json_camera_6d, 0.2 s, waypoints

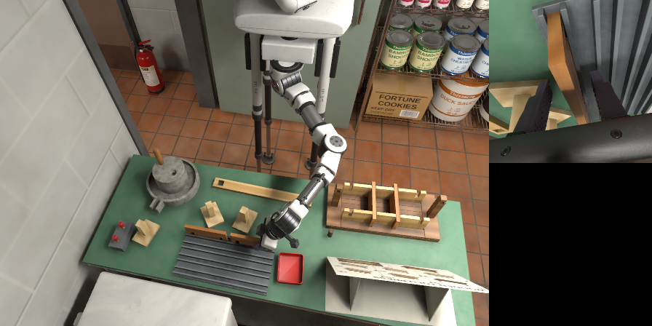R 51 284 1335, -38 45 81, -22 80 -55, 46. Base. Camera 1321, -6 -57 -82
{"arm": {"position": [0.051, 0.284, 1.335], "rotation": [0.896, 0.392, 0.208, -0.224, 0.804, -0.551], "gripper": 0.046}, "base": [0.000, 0.000, 0.000]}

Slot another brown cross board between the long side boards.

{"arm": {"position": [0.051, 0.285, 1.336], "rotation": [0.896, 0.392, 0.207, -0.223, 0.804, -0.552], "gripper": 0.006}, "base": [0.000, 0.000, 0.000]}
